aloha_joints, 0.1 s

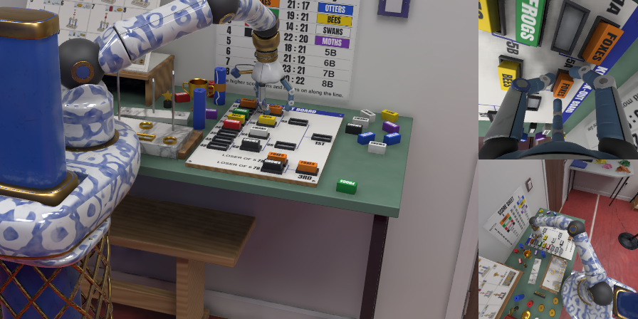R joints -125 -66 -131 70 -54 58 11, 596 -308 35, 11 -8 -99, 97 -20 13, 47, tips 0 -14 147, 26 14 147, -44 25 146. Torso joints 583. Base. Camera -1264 -698 764, 88 22 -43, 26 -96 4
[-2.187, -1.151, -2.287, 1.216, -0.945, 1.019, 0.189, 0.33, 0.000, -0.014, 0.147, 0.026, 0.014, 0.147, -0.044, 0.025, 0.146, 0.583, 0.000, 0.000, 0.000]

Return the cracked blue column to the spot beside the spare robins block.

[-2.184, -1.140, -2.280, 1.217, -0.940, 1.029, 0.186, 0.33, 0.000, -0.032, 0.147, 0.027, 0.016, 0.146, -0.028, 0.016, 0.146, 0.583, 0.000, 0.000, 0.000]
